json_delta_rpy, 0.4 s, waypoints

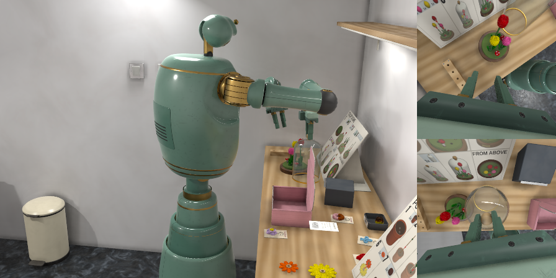R 489 -139 220, 5 -3 -100, -43 -90 1, 23. L 543 137 193, 4 -38 -92, -99 -13 0, 38. Base. Camera -754 -1519 765, 45 84 -30, 88 -47 0

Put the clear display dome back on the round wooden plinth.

{"right": {"position": {"x": 5.7, "y": 14.3, "z": 158.7}, "rotation": {"roll": -0.1, "pitch": -0.2, "yaw": 8.2}, "grip": 0.14}, "left": {"position": {"x": -0.4, "y": 0.0, "z": 0.3}, "rotation": {"roll": 0.0, "pitch": -0.1, "yaw": 0.1}}, "base": {"forward": 0.1, "left": 0.0, "turn_left": 0.0}}
